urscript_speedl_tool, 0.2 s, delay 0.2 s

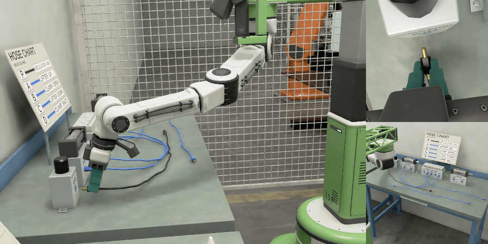R -273 451 977, -30 95 -2, -6 0 100, 14. Base. Camera 503, -1 27 96, 100 4 0

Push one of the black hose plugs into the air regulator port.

speedl(in_tool([0.025, 0.018, 0.006, -0.04, -0.04, 0.04]), a=5)
rq_move(254)
set_base([0.000, 0.000, 0.00])
